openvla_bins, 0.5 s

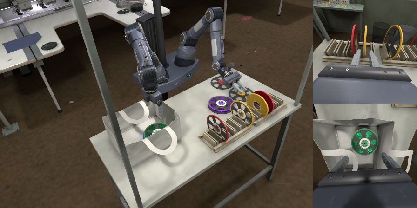R -11 25 1304, 12 76 63, 62 44 -65, 103. L 522 -82 1496, 54 74 -40, -83 43 -35, 26. Base. Camera 1051, -11 -76 -63

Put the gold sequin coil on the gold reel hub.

136 124 131 128 127 127 146 135 136 125 127 128 129 59 128 128 128
